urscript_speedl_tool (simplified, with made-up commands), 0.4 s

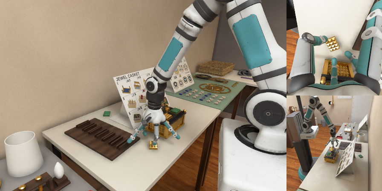R 62 464 706, 0 100 0, -20 0 98, 67, tips 0 -42 146, 111 -36 131, 25 34 147, -24 34 146, -111 -36 131. Base. Camera 518, 2 35 94, 100 -5 0

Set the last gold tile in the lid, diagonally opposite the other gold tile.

speedl(in_tool([0.001, 0.001, 0.085, 0.00, 0.00, 0.00]), a=5)
rq_move(146)
set_thumb([0.000, 0.000, 0.000])
set_index([0.000, 0.000, 0.000])
set_middle([0.000, 0.000, 0.000])
set_ring([0.000, 0.000, 0.000])
set_little([0.000, 0.000, 0.000])
set_base([0.000, 0.000, 0.000])
